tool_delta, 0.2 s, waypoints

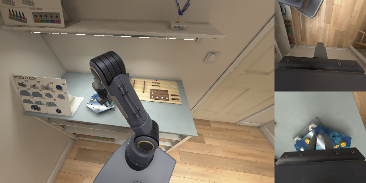R -238 634 417, 0 100 1, -64 1 -77, 23. L -386 435 -266, 0 100 1, -13 0 -99, 0. Base. Head -54 49. Camera 687, 0 75 66, 100 0 0

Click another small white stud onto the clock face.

R500500502500500500501 L500500500500500500500 B500500500 E501500
